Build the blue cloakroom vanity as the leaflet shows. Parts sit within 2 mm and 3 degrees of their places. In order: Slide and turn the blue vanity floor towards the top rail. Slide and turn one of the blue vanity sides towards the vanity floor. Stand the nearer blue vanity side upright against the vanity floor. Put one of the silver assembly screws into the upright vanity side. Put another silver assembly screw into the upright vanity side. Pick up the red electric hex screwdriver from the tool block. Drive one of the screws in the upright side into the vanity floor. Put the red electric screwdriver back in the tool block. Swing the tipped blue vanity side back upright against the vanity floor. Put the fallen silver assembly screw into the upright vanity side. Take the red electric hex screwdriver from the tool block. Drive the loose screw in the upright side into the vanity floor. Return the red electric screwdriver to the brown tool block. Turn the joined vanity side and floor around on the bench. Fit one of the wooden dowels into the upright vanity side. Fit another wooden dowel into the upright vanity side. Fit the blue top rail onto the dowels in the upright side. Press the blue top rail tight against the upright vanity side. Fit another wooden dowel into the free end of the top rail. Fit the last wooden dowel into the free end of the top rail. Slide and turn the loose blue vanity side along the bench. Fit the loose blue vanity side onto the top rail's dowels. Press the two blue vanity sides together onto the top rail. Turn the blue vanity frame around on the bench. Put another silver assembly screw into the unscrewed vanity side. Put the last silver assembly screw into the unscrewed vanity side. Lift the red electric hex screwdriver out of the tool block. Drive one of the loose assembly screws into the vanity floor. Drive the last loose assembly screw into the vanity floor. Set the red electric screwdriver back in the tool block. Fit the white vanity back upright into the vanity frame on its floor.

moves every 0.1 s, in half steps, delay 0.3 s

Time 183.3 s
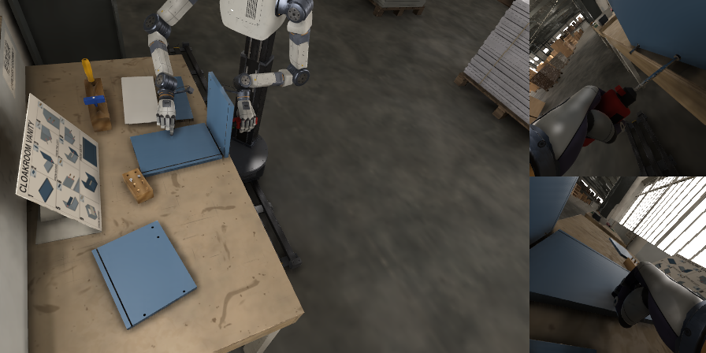C550 R441750508508588453515453413000t521544580i517551625m506544575r490541566l477539560e407699626 L517765542500599483466516593001t516463622i521440623m505455620r488445622l473440608e582724613

Ri499499499
hold
hold
Ri499499499
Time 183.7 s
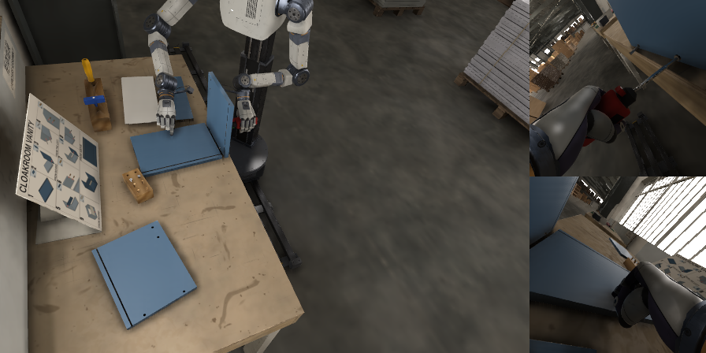C550 R441750508508588453515453413000t521544580i517551625m506544575r490541566l477539560e407699626 L518765542500598482466517593001t516464622i521440623m505455620r488445622l473439608e582724613

L486498490
Le495500489
hold
Ri499498499
hold
L486496490e495504489
Le498502482
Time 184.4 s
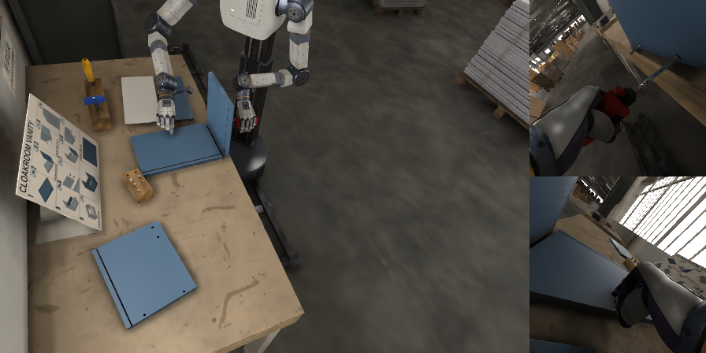C550 R441750508508588454515453413000t521544580i517551625m506544575r490541566l477539560e407699626 L517765542500598482466517592001t515464622i521440623m505455620r488445622l473439608e582724612

hold
hold
L486498490
hold
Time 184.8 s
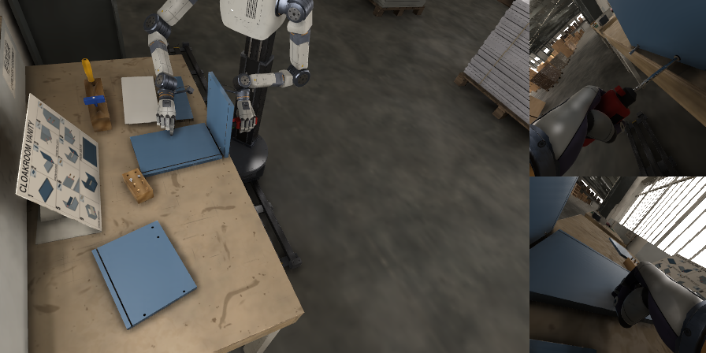C550 R441750508508588453515453413000t521544580i517551625m506544575r490541566l477539560e407699626 L517765542500599483466516593001t516464622i521440623m505455620r488445622l473439608e583724610

Lt502480492l500502500
hold
hold
hold
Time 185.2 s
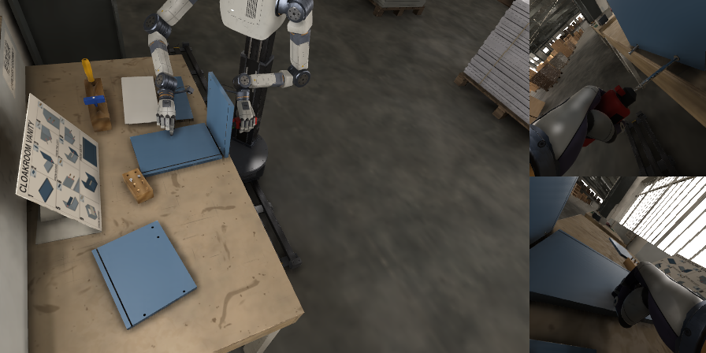C550 R441750508508588453515453413000t521544580i517551625m506544575r490541566l477539560e407699626 L517765542500599483466515593001t516464622i521440623m505455620r488445622l473439608e583724610

hold
hold
Ri499497498 L492498491
L491498489
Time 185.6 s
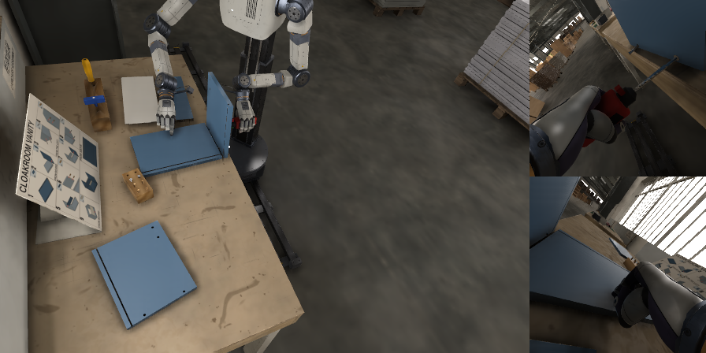C550 R441750508508588453515453413000t521544580i517551625m506544575r490541566l477539560e407699626 L516765542500599484466515593001t516463622i521441623m505455620r488445622l472440608e583724610

Lt500481494l501503500
L492498491
L492498491
L492498491t499478492i500508498m500499501l499503499
